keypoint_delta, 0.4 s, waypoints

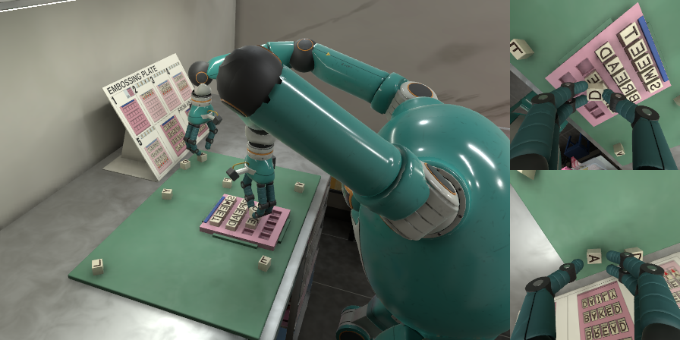R -135 575 1103, 0 100 0, -64 0 -77, 33, tips 0 -26 146, 12 24 146, -12 24 147. L 32 560 774, -1 100 0, -54 -1 84, 19, tips 0 19 145, 12 -18 146, -12 -17 147. Base. Camera 635, 3 51 86, 100 -6 0

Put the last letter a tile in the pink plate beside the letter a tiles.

R500500500498500497503500504t500500500i500500500m500500499 L487504469498501475501501523t500490497i500507498m500508497 B500500500
